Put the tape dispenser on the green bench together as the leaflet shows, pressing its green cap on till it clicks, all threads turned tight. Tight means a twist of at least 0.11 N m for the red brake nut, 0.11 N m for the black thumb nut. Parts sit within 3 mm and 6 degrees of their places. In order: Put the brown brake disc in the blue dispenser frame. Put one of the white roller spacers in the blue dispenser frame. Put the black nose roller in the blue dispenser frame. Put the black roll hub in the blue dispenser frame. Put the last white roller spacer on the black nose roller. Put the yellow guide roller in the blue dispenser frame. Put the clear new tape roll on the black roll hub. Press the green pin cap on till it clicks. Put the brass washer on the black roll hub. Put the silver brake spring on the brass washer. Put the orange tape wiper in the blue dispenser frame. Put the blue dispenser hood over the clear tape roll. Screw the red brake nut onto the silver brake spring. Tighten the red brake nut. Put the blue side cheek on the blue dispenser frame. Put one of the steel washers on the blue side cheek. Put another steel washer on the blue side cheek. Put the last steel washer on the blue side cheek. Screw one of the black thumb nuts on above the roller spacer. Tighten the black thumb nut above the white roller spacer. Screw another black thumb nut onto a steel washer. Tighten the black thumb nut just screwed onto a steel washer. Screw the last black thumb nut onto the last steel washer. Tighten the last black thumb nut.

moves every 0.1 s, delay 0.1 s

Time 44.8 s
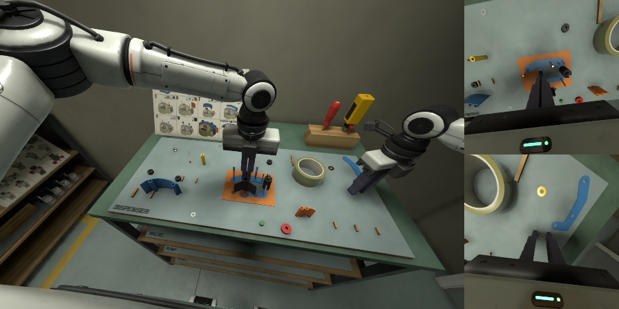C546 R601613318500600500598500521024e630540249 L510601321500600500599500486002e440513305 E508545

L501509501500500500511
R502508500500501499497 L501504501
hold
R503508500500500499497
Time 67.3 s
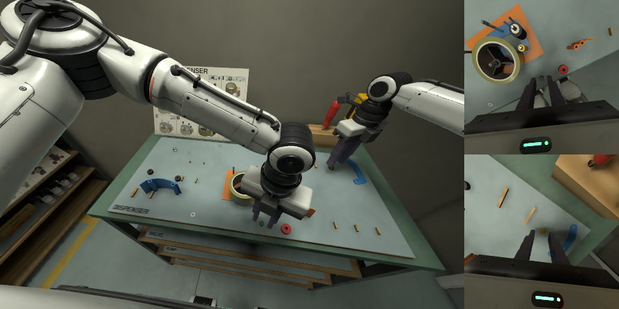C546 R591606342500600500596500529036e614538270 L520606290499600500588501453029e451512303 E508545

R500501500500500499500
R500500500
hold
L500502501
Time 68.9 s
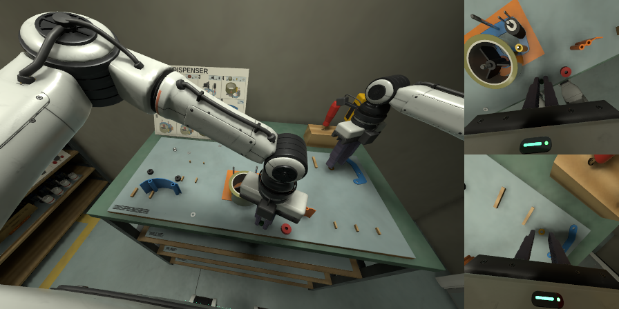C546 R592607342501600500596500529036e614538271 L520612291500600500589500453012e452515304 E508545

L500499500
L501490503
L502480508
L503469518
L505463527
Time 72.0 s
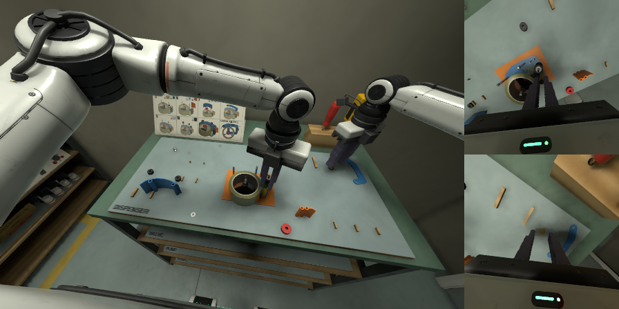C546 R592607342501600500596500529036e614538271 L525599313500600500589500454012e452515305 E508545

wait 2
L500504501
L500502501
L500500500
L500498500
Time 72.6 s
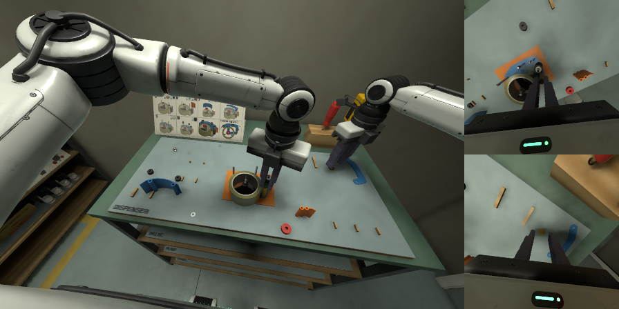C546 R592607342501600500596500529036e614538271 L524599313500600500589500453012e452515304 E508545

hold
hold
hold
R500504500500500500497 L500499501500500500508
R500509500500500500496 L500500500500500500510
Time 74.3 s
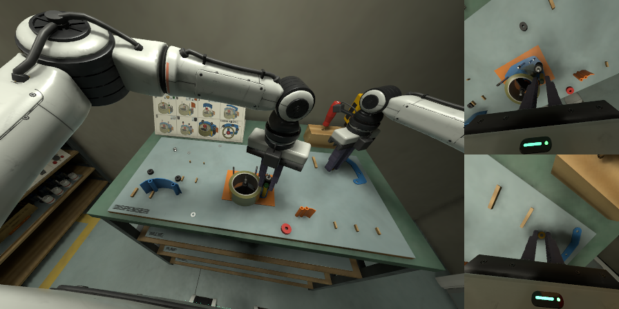C546 R592613342500600500596500529021e614541271 L524599313500600500588500453020e452515304 E508545

hold
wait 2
L500498500
L500491500e500493498
L499483502e498489497
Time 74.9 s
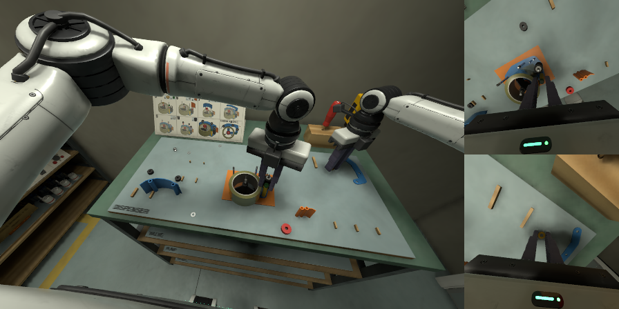C546 R592613342500600500596500530020e614541271 L524598313500600500588500453020e452514304 E508545

L491477507e490489498
L480475512500501500510e480489499
L468483519e470493500
L459492526499501500500e464498501
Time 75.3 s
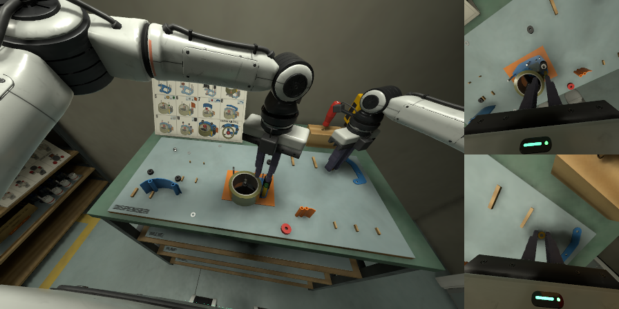C546 R592613342500600500596500529020e614541271 L518588317500600501588500453020e443509303 E508545

L454498529499502501500e462503501
L454500529e463504499
L454503529500501500500e465506498
R501500500 L454505529e467505496
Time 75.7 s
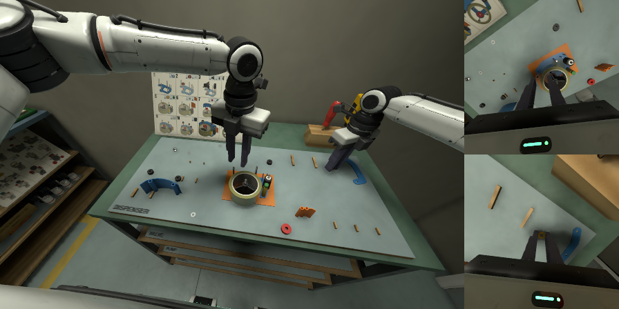C546 R592613342500600500596500529020e614541271 L501587328500600500587500451030e430510303 E508545

R500492499 L454509529500501501500
R497481499 L455511529500502501500
R485473495 L454512528
R471471491500501500500 L454513528501501500500
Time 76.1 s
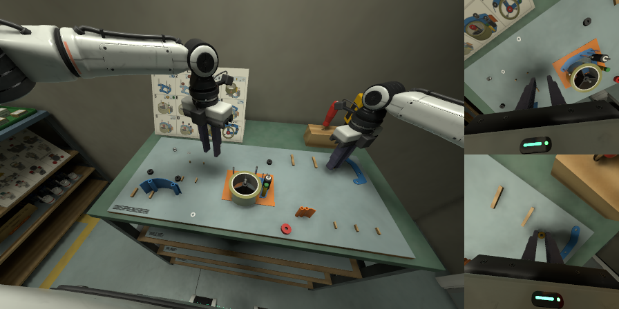C546 R590607342500600500596500529020e614538271 L477591342500600499586500449030e413516301 E508545

R460476487500502499500 L455513528501502500500e481509495
R453482485 L455513528e486509497
R450485484499501500500 L455512529501501501500e488509497
R449485485499502501500 L455514528
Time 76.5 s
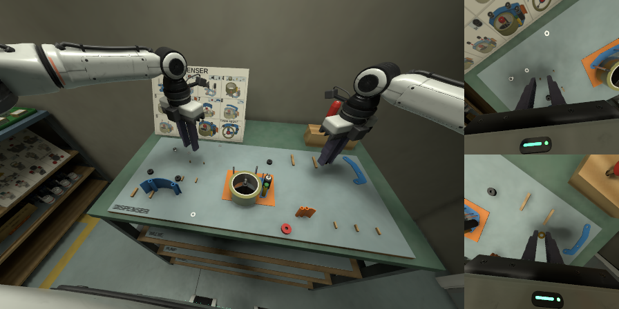C546 R572597335501600500596499528020e611534273 L457597354500600500585500447030e406521299 E508545

R449486484 L460516525500501500500
R449486484500501501500e482489514 L467518521500501500500
R449486484500502501500e478489516 L479517513
R450486483e475492517 L490513506
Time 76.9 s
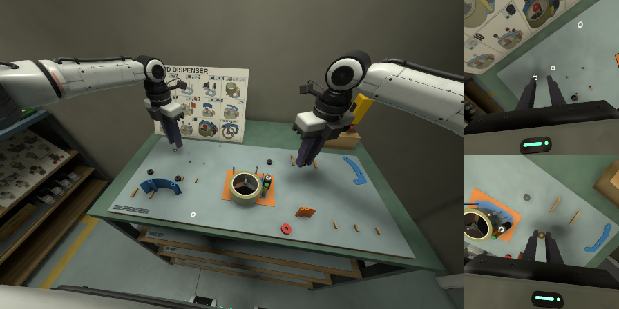C546 R552592329501600500597499526020e606532278 L442603364500600499584499446030e405525299 E508545

R449488483499501500500e472492517 L497507503501500501500
R449491484500501500500
R448494484500502501500
R449496484
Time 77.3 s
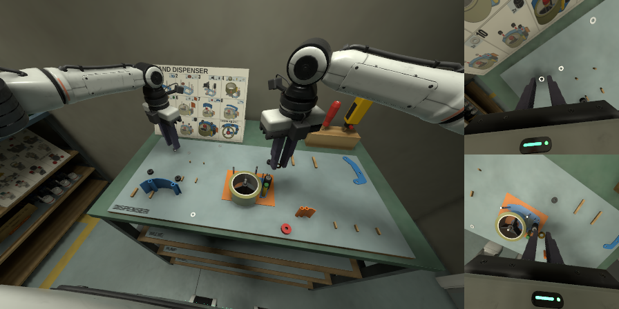C546 R527586321501600500597499523020e590528287 L439607365500600500584500446030e405527300 E508545

R457504486500501501500
R467513489
R481516494
R493514498
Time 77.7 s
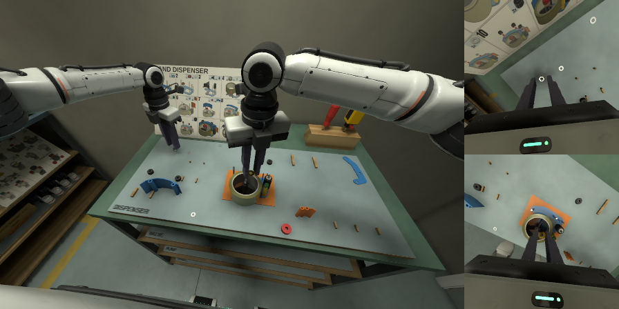C546 R510589315501600500598499521020e579529291 L439607365499600500584500446030e405527300 E508545

R499508500
hold
hold
R500500500
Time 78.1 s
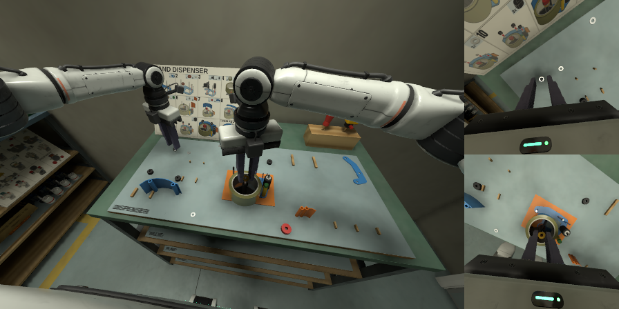C546 R509592315500600500598500521020e579531291 L439606365499600500584500446030e405527300 E508545

R500501500500500500492
R500503500
R501505500500500500492
R501506500
R500507500e500500500
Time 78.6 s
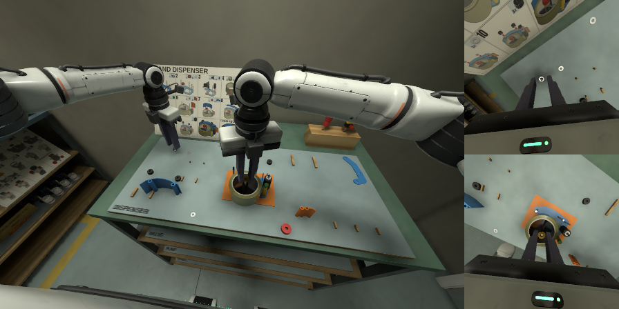C546 R509593315500600500598500521019e580532291 L439606365499600500584500446030e405527300 E508545

hold
hold
R500500500
hold
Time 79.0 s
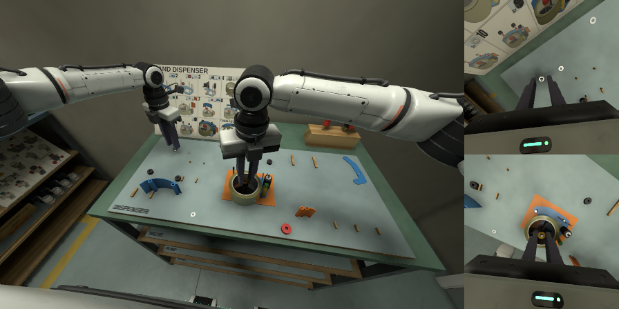C546 R509595315500600500598500521019e580531291 L439606365499600500584500446030e405527300 E508545

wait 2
R500505500 L500507499
R500510500 L500513499
R500509500 L499514500
R500506500 L499510500
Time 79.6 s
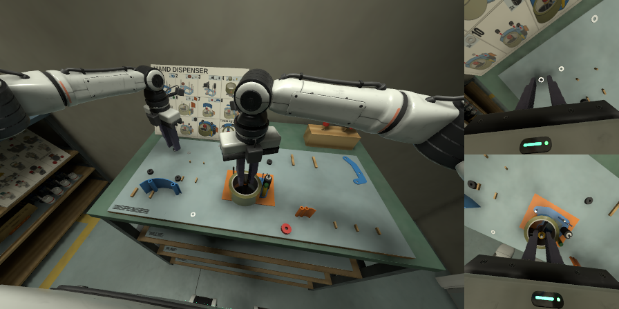C546 R509597315500600500598500521019e580533291 L439610365499600500584500446030e405529300 E508545

R500503500 L500505500
hold
hold
R500500500500500500510 L500500500500500500479
R500500500500500500508
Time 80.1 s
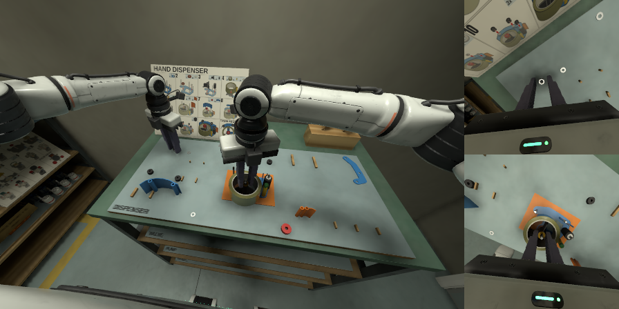C546 R509599315500600500598500521019e580533291 L439612365499600500584501446030e405530300 E508545

hold
hold
hold
hold
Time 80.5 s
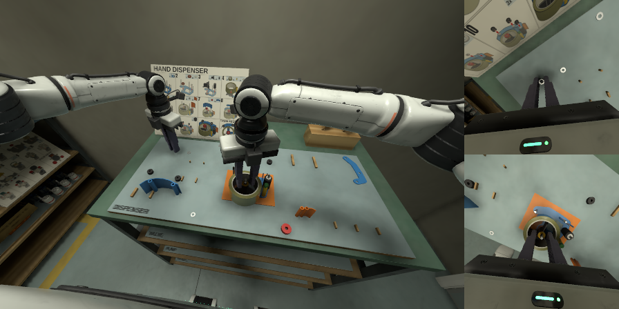C546 R509599315500600500598500521027e580533291 L439612365499600500584501446013e405530300 E508545

hold
L500500500500500500496
L500500500500500500504
hold
R500499500
R500493500
R502486499500501500500 L501499500
R510479497500502500500 L502494499
R519477493500504500531 L504487497500501500500
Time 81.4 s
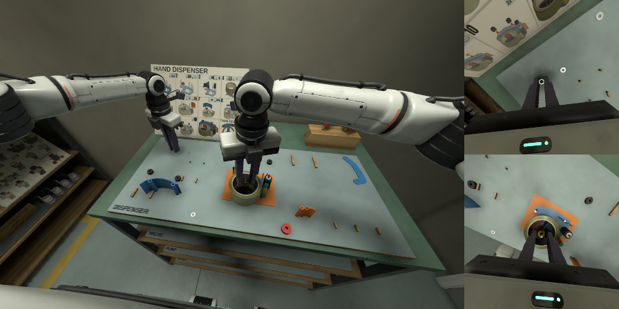C546 R510594314500600500598500520027e582531290 L439612365499600500584500446013e405529300 E508545

R531484488500507500500 L512480490e498485497
R540494484499509500500 L523477483
R546502482499510500500 L533480477500501500500
R548506482499510499500e544502474 L539484472
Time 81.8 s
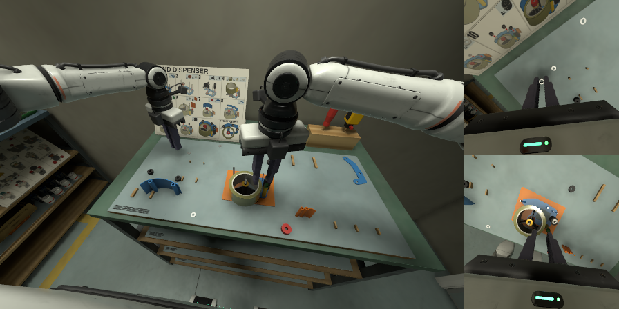C546 R525589309500600500600500509035e598530283 L447603360499600501584501445013e404523299 E508545

R548507482499510499500 L541486469499502500500
R547507481500510500500 L542486469
R548507481500510500500 L543487469499502499500e514487503
R547507482499510499500 L543487469
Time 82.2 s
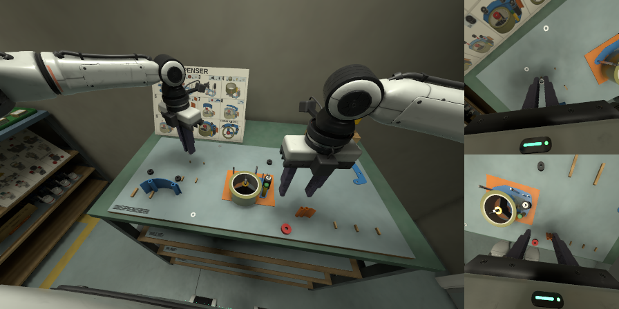C546 R546592301499600501600501494058e617532268 L465597346499600501582501443013e408518300 E508545

R542508484499509499500 L543487468499501500500
R535509487499508499500 L543487469499502500500
R524508491499505499500 L543488469e525488504
R512506495 L542489469500502500500e528487503
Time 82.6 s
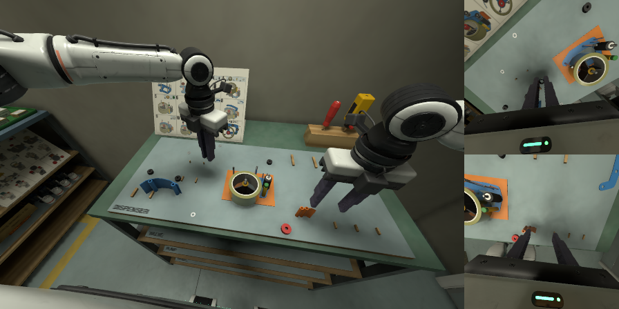C546 R562595295500600500598500481058e626534256 L482592334499600500581501441013e416514301 E508545

R504503499500501500500 L542490469e530490503
R501501500 L542493470500502499500e531492503
L536500474
L527507480499501499500
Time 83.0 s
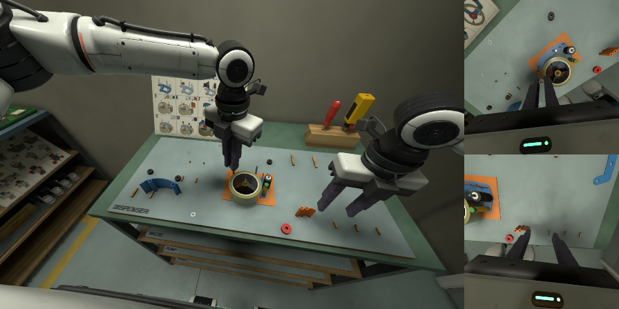C546 R565597294500600500598500479058e627535253 L503588319499600501579501439013e432509303 E508545

L516510488
L507509495
L502506499
L500502500
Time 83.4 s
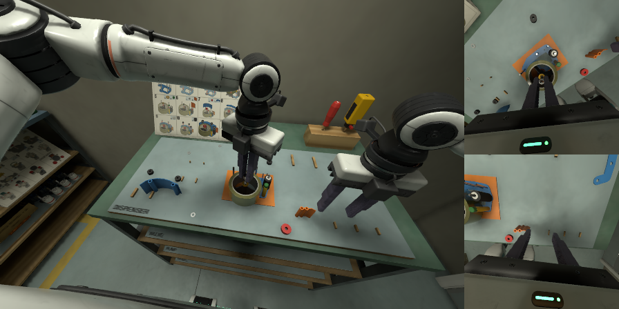C546 R565597294500600500598500479058e627535253 L509591315500600500579500439013e436511304 E508545

hold
hold
L500502500
L500505500
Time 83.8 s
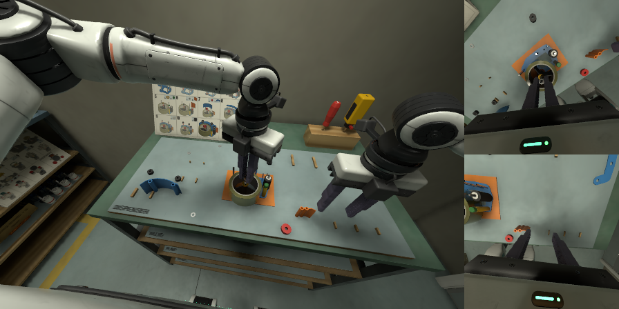C546 R565597294500600500598500479058e627535253 L509592315500600500579500439013e436511304 E508545

L500507500
L500507500
L500505500
hold
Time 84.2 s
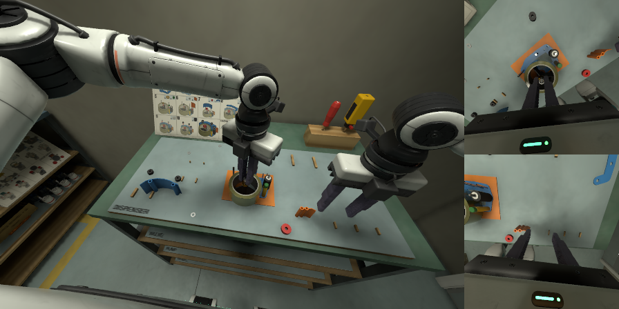C546 R565597294500600500598500479058e627535253 L509594315500600500579500438013e436512305 E508545

hold
hold
L500504500
L500508500
L500508500
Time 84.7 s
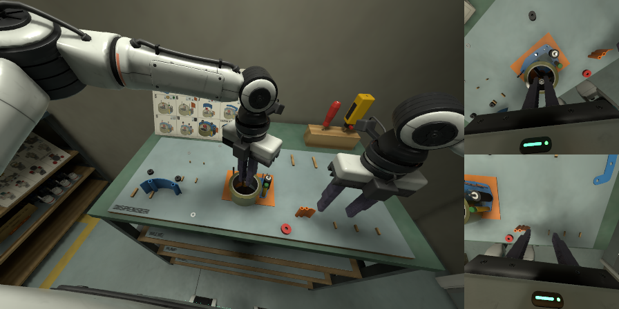C546 R565597294500600500598500479058e627535253 L509596315500600500579500438013e436514305 E508545

L500506500500500500510
L500503500500500500508
hold
hold
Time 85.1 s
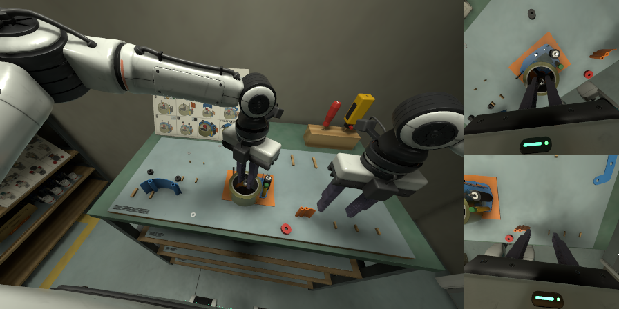C546 R565597294500600500598500479058e627535253 L509598315500600500579500438023e436514305 E508545

hold
hold
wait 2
L499498500
L500489500e500491497
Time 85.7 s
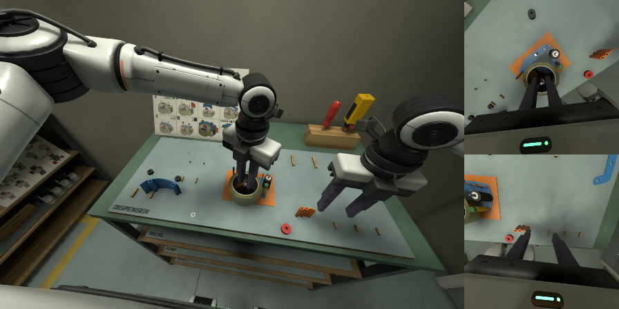C546 R565597294500600500598500479058e627535253 L509598315500600500579500438021e436514305 E508545

L499479500500501500500
L494470500500504500500
R499500500 L485466501500508500496
R492499501 L469477502500517500500
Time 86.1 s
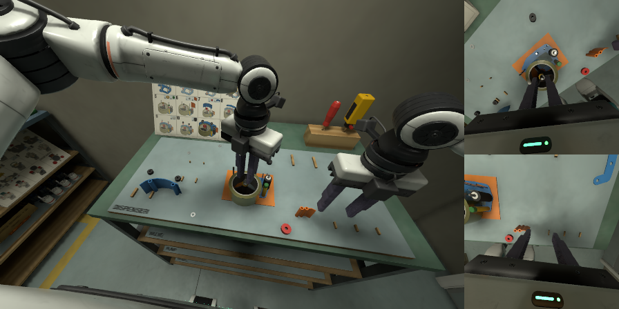C546 R565597294500600500598500479058e627535253 L507587315500600500576500435021e432508303 E508545

R482499503 L455493504500526500500e456501493
R472499505 L447501505500530500500
R467500505e480495529 L445503504500531501500
R475502503 L445505503500531501500
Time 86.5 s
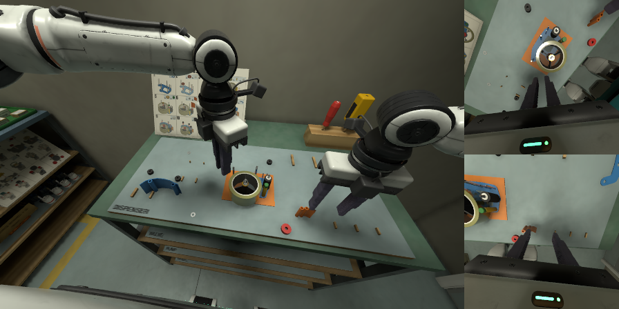C546 R556596295500600500598500479058e621534263 L487584316501600501545500411017e411511298 E508545

R486504502 L445505503500531501500
R494503501 L446504504500531501500e456512477
L447505504500531501500e460513475
L452509503500527501500e466514476
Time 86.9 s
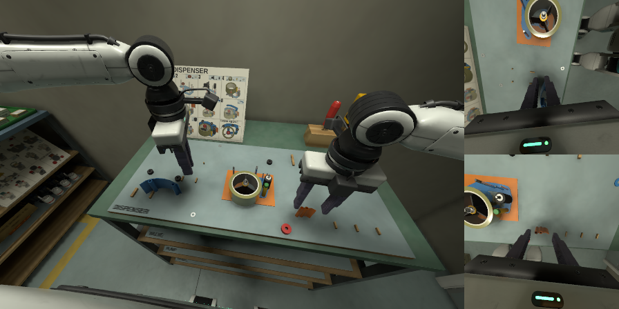C546 R550598296500600500598500479058e619534266 L463586318501600501499501400017e390518288 E508545

L461515502499522501500
L477516502500514501500
L491514501
L499508500500501501500
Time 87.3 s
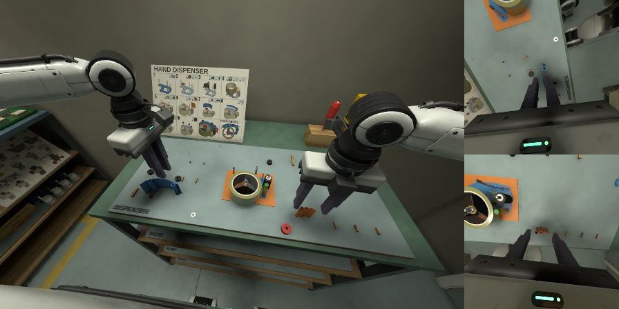C546 R550598296500600500598500479058e619534266 L449591319501600500473501404017e383522282 E508545

L500503500
hold
hold
R501508500500499500500
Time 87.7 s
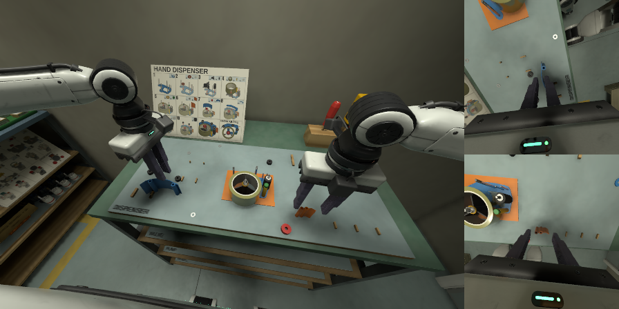C546 R550598296500600500598500479058e619534266 L448593319500600500472500404017e383523282 E508545

R501516501500498500500
R501518501
R500515500
R500509500
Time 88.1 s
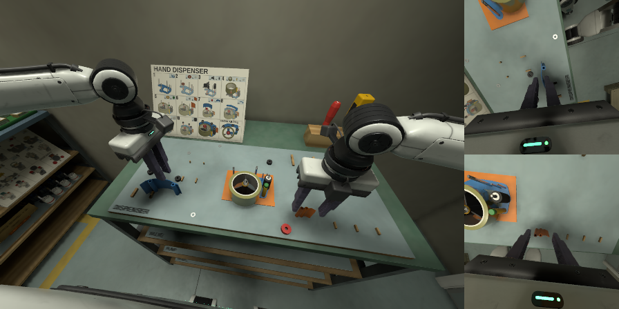C546 R551604296500600499598500481058e619537265 L448593319500600500472500404017e383523282 E508545

hold
R500500500
R500500500500500500477
hold
hold
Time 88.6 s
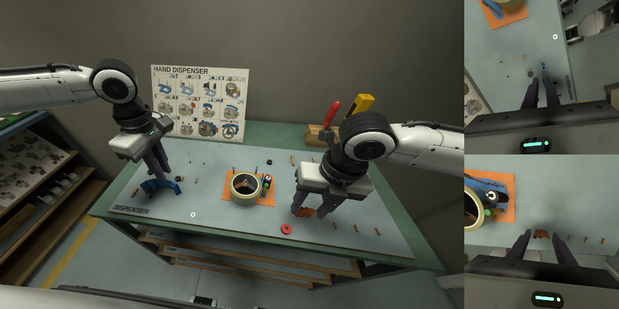C546 R551605296500600500598500481058e619538265 L448593319500600500472500404017e383523282 E508545

hold
hold
hold
R500498500500500500494
R500491500
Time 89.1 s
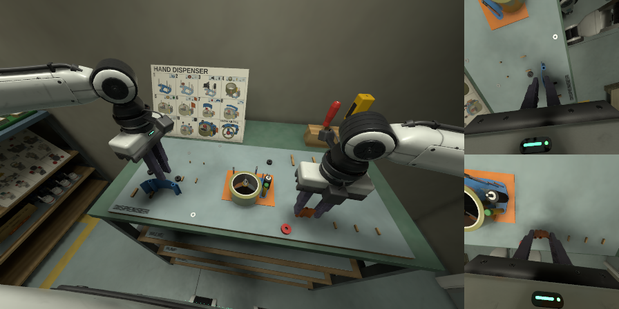C546 R551605296500600500598500481041e619538265 L448593319500600500472500404017e383523282 E508545

R500481500
R499468501
R496459505
R489460515
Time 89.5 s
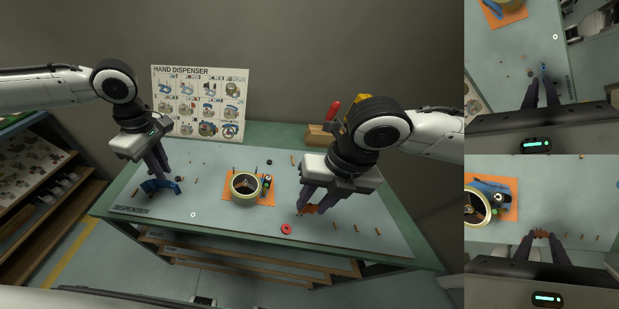C546 R550595297500600500598500481041e618532266 L448593319500600500472500404017e383523282 E508545

R482466525
R476472534
R472477539e465483527
R471485540501501500500
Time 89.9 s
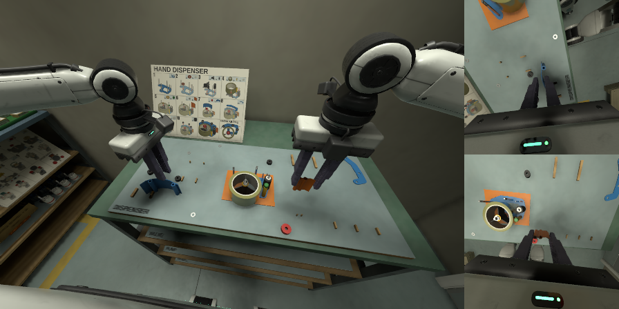C546 R541580309500600499598500481041e605525278 L448593319500600500472500404017e383523282 E508545

R473494539
R478511533
R484527524
R491534514
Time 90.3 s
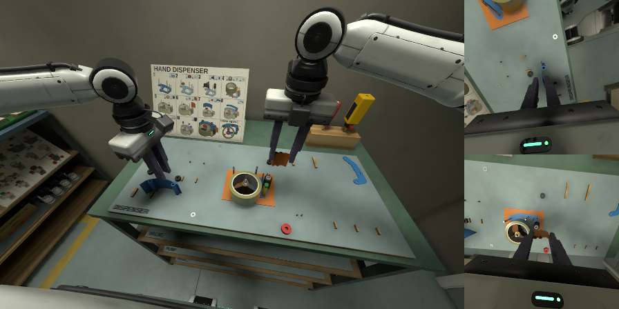C546 R531579322500600498598499480041e594524284 L448593319500600500472500404017e383523282 E508545

R497533506
R499525502
R500515500
R500507500
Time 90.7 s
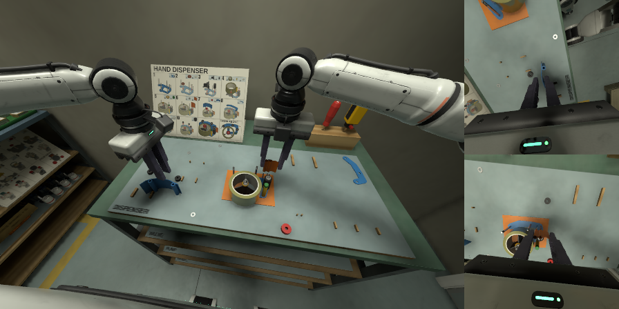C546 R528592326500600500598500480041e592531286 L448593319500600500472500404017e383523282 E508545

hold
hold
hold
R500502499
R500505499
